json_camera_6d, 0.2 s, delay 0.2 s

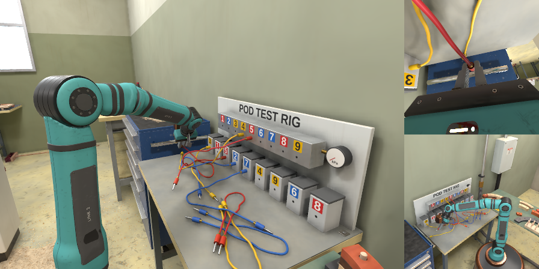R -110 58 1196, -27 59 76, -90 14 -42, 14. Camera 479, -2 -96 -28
{"arm": {"position": [-0.110, 0.058, 1.196], "rotation": [0.352, 0.798, -0.490, -0.896, 0.136, -0.422], "gripper": 0.014}}

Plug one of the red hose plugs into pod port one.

{"arm": {"position": [-0.083, 0.044, 1.191], "rotation": [0.095, 0.837, -0.539, -0.994, 0.048, -0.101], "gripper": 0.000}}
